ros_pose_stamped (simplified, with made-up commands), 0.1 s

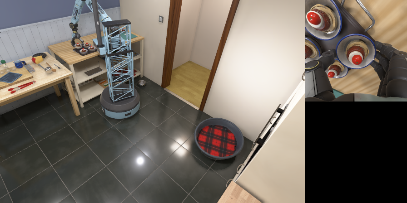R 576 363 899, -1 0 -100, 54 84 -1, 107, tips 0 -67 176, 30 55 178, 0 63 178, -30 54 178. Base. Camera -2103 708 2085, 64 -40 -66, -49 -87 5
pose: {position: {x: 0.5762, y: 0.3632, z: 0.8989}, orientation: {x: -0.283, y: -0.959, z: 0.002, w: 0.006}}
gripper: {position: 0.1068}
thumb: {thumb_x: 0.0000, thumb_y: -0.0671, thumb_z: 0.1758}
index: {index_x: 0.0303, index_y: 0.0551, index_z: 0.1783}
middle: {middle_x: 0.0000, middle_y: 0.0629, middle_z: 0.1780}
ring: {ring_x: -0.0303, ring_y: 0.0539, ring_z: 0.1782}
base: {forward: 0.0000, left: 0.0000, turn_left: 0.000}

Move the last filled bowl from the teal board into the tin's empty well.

pose: {position: {x: 0.5759, y: 0.3621, z: 0.8690}, orientation: {x: -0.283, y: -0.959, z: 0.000, w: 0.004}}
gripper: {position: 0.0918}
thumb: {thumb_x: 0.0000, thumb_y: -0.0563, thumb_z: 0.1765}
index: {index_x: 0.0303, index_y: 0.0492, index_z: 0.1782}
middle: {middle_x: 0.0000, middle_y: 0.0585, middle_z: 0.1781}
ring: {ring_x: -0.0303, ring_y: 0.0485, ring_z: 0.1782}
